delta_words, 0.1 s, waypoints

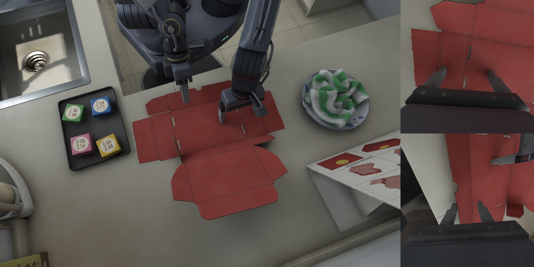R -46 709 398, 10 92 -39, 22 -40 -89, 49. L 122 733 340, 3 99 -10, -95 0 -32, 100. Base. Camera 748, 0 94 35, 100 0 0

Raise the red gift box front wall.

R right 10 up 20 near 20 tipnear 1 close 1 L down 10 tipaway 0 B500500500
